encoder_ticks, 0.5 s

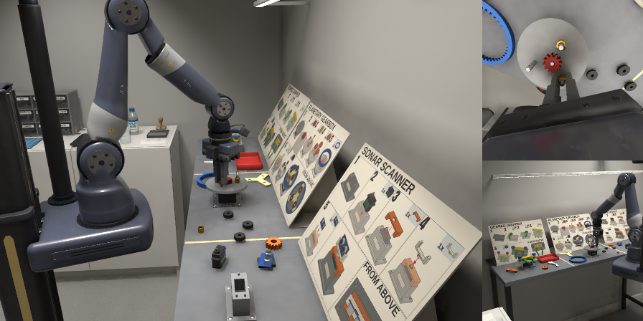R joints -1 21 111 0 48 -27, 392 8 87, -1 0 -100, 47 -88 0, 15. Torso joints 513. Base. Camera 71 -1026 529, 33 88 -33, 94 -35 -1
2034,2291,3309,2049,2597,1741,15,513,0,0,2048

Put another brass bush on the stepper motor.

2034,2307,3315,2049,2575,1741,0,513,0,0,2048
